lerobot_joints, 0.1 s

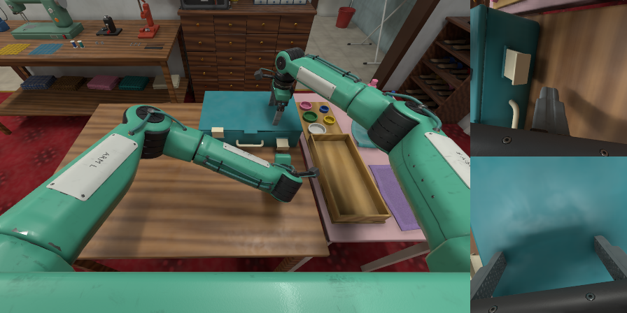R joints 77 19 -77 54 80 -86 -58, 765 -151 113, 0 11 -99, 100 2 0, 110. L joints 77 -4 -115 92 18 -79 26, 569 -161 43, 81 -14 -57, -58 0 -82, 0. Torso joints 630. Base. Head 0 52. Camera 125 1 634, 62 0 -78, 0 -100 0
{"right_j1.pos": 76.9, "right_j2.pos": 19.1, "right_j3.pos": -76.9, "right_j4.pos": 53.7, "right_j5.pos": 80.4, "right_j6.pos": -86.2, "right_j7.pos": -58.2, "right_grip.pos": 100, "left_j1.pos": 76.5, "left_j2.pos": -4.3, "left_j3.pos": -114.7, "left_j4.pos": 91.9, "left_j5.pos": 18.1, "left_j6.pos": -79.4, "left_j7.pos": 25.6, "left_grip.pos": 0, "t1.pos": 629.6, "forward.pos": 0.0, "left.pos": 0.0, "turn_left.pos": 0.0, "pan.pos": 0.1, "tilt.pos": 51.6}

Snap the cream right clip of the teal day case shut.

{"right_j1.pos": 75.7, "right_j2.pos": 18.9, "right_j3.pos": -77.5, "right_j4.pos": 52.3, "right_j5.pos": 79.8, "right_j6.pos": -84.8, "right_j7.pos": -59.1, "right_grip.pos": 100, "left_j1.pos": 76.5, "left_j2.pos": -4.5, "left_j3.pos": -114.6, "left_j4.pos": 91.1, "left_j5.pos": 18.4, "left_j6.pos": -78.8, "left_j7.pos": 25.2, "left_grip.pos": 0, "t1.pos": 628.3, "forward.pos": 0.0, "left.pos": 0.1, "turn_left.pos": 0.0, "pan.pos": 0.0, "tilt.pos": 51.6}
